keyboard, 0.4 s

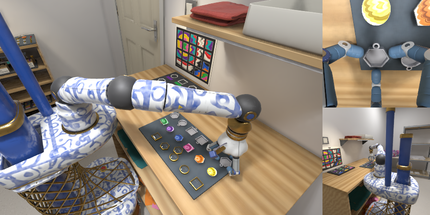R 221 543 356, 1 100 0, -6 0 100, 45, tips 0 -31 133, 26 15 133, -26 15 133. Base. Camera 556, -1 63 78, 100 2 0

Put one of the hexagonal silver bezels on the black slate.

> x16 thumb 0 7 -1 index -9 -5 -2 middle 9 -5 -2
